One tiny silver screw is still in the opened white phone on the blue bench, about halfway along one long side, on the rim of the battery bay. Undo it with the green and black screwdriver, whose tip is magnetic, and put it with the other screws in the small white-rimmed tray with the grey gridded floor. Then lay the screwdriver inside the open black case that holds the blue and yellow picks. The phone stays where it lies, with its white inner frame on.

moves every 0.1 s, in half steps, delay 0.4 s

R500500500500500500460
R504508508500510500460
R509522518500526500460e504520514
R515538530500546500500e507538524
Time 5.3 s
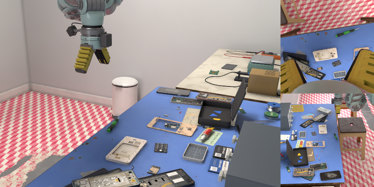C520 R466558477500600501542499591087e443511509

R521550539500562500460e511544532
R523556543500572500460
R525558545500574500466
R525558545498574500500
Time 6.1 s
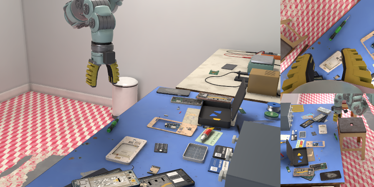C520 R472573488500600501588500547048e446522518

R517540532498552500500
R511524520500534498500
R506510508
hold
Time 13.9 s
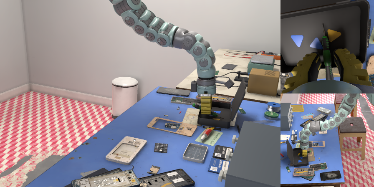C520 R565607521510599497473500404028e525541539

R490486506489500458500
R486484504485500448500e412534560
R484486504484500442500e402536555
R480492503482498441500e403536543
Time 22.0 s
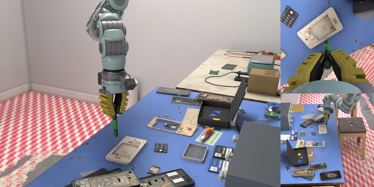C520 R483585459500600500424500434007e469532497

R500500498
R502504498
R502506500
R500508500
R500506500
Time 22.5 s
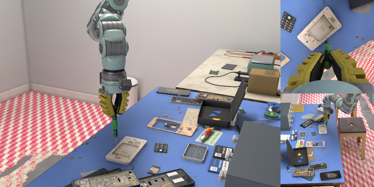C520 R482585459500600500419500441007e470532497

R500504500
hold
hold
R500506500
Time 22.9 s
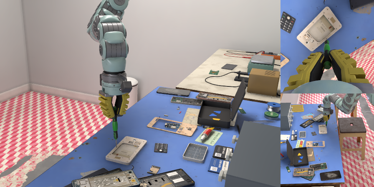C520 R482587459500600500419500441007e470533497

R500508500500494500500
R500508498500456500500
R500508498500414500500
R500508496500392500500
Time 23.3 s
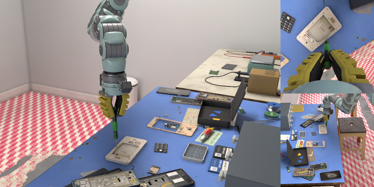C520 R483587459500600500419500441007e470533497

R500506496500386500500
R502506496500386500500
R504506498500388500500
R504506500498388502500
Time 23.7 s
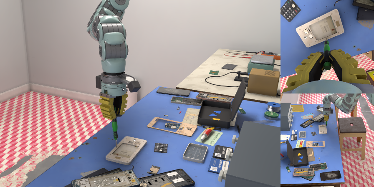C520 R482587458500600500449500414008e470532496

R504506500498386502500
R506506502500386500500
R506506502502386500500
R504506504500386502500
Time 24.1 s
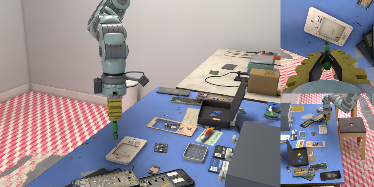C520 R483587456500600500528500404008e471531495

R504506502500388502500
R502506502500388500500
R502506502500388500500
R502506504500386502500
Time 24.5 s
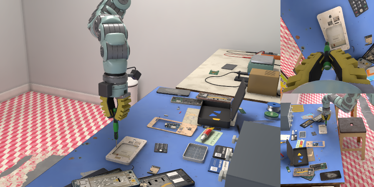C520 R484587456500600500584500446008e471530495

R502506504500386502500
R502506504500388500500
R500508506500388500500
R500508506500386502500
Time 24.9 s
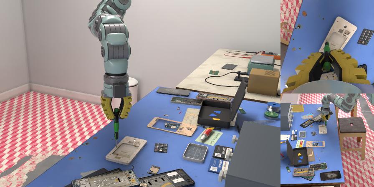C520 R484587456500600499594500534008e471530495

R500506506500386502500
R500506506500388500500
R498508506500388500500
R498508504500386500500
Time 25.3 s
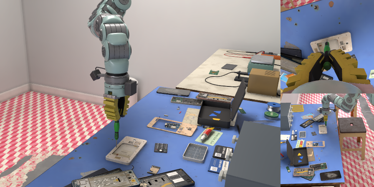C520 R485587457500600499539500592008e471529495

R498506504500386502500
R498506506500388502500
R496508506500388500500
R496508504500388500500
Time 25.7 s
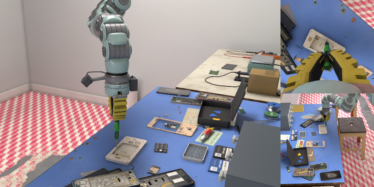C520 R485587457500600500460500591008e471529495

R496508504500394500500
R498508502500432500500
R498506502500474500500
hold
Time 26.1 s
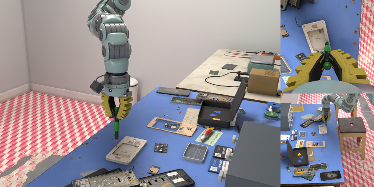C520 R484587458500600500406500533008e470529496

R500508504
R500506504
R500500504
R498494502502506500500
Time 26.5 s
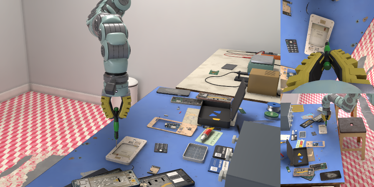C520 R484587458500600499400500494008e470529495

R500494500502544500500
R502494498500586500500
R502498500500608500500
R500500500500612500500
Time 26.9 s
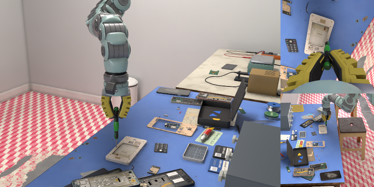C520 R484587458500600499400500494008e470529496

R500500500500612498500
R500500498500610498500
R500500498502610500500
R500498498502612500500
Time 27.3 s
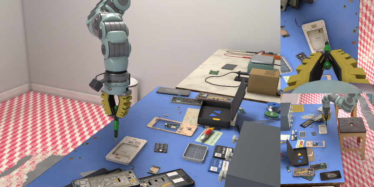C520 R484586458500600500415500553007e470529495

R502498500500612500500e500496500
R500500500500612500500
R500500498500612498500
R500498498500612498500
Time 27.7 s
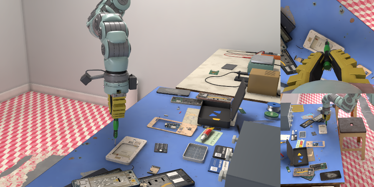C520 R484586458500600500470500595007e470529495

R500498498500612498500
R500500498502612500500
R498500498502612500500
R498498498500612500500
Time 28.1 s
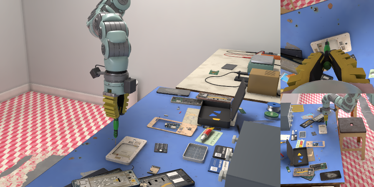C520 R484586457500600500550500587007e470529495

R500498498500612498500
R500500500500612498500
R498500500500612500500
R498500500500610500500
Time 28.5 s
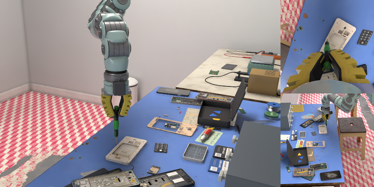C520 R484586457500600500599500513007e471530495

R500498500500610498500
R498498500500612498500
R500500500500612500500
R500500500500612500500e502500500
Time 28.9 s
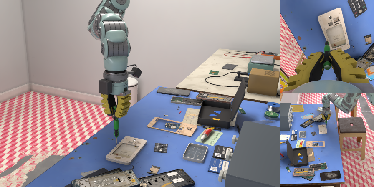C520 R484585457500600500577500437007e471531495

R500500500500612498500
R498500502500612498500
R500500502500612498500
R500500500502604500500
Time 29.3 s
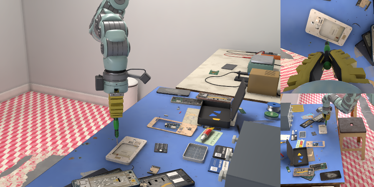C520 R484585457500600500507500400007e472532496

R500500500502566500500
R500500500500526500500
hold
R500500500
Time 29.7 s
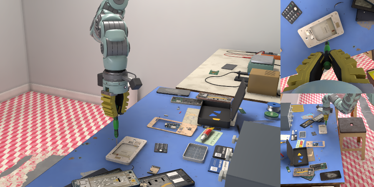C520 R484585458500600500432500426007e472533496

hold
R500500502
R502502506
R502506504
R500510500
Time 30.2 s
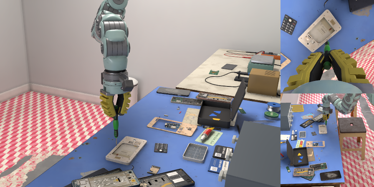C520 R484585457500600500419500442007e473534496

R500510498
R500508500
hold
hold
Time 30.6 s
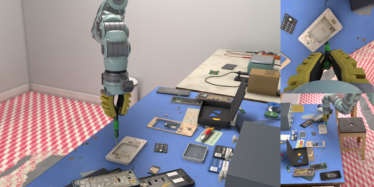C520 R484586458500600500419500441007e473534497

R500502502
R498500500
hold
hold
hold
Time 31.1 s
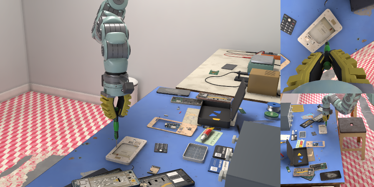C520 R484587458500600500419500441007e474535497

R500502500
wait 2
R500504500500454500500
R500504498500410500500
R502504500500390500500
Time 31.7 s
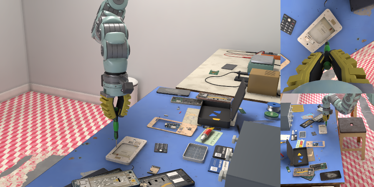C520 R484587458500600500419500441007e473534497

R502504502500388500500
R502504502500386500500
R502504502500386502500
R504504504500386502500
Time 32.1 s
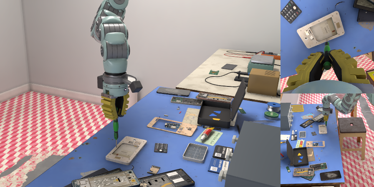C520 R484587457500600500449500414007e473534496

R502504504500386500500
R500504504500386500500
R500504504500388500500
R500504504500388500500
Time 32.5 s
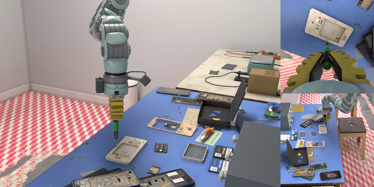C520 R484587457499600500528500404007e472532496

R500504502502386500500
R498504502502386502500
R500504502500386502500
R500506504500386502500
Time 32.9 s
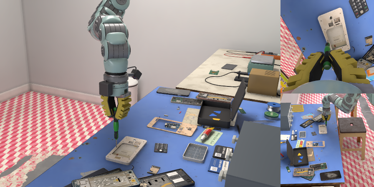C520 R484587458500600499589500455007e471532496

R500504502500388502500
R498504502500388500500
R498504502500386500500
R500504502500386502500
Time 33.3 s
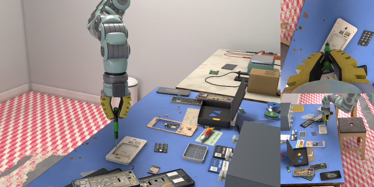C520 R484587457500600499594500535007e470530496

R502504502500386502500
R500506502500386502500
R500506502500386502500
R502504502500388500500
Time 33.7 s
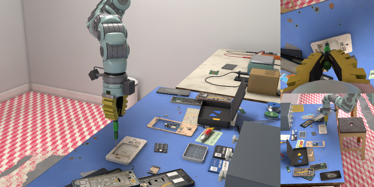C520 R483587457500600499539500592007e470530495

R502504502500388500500
R502506502500386500500
R502506502500386502500
R500506502500388502500
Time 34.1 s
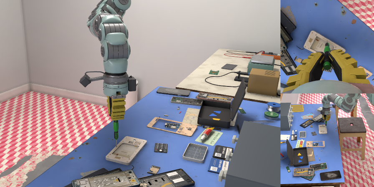C520 R484587457500600499459500591007e471529495

R500506504500394502500
R500504504500432500500
hold
hold
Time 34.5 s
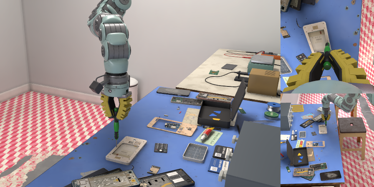C520 R484587457500600500406500533007e471529495

R500506502502498500500
hold
hold
R500498504
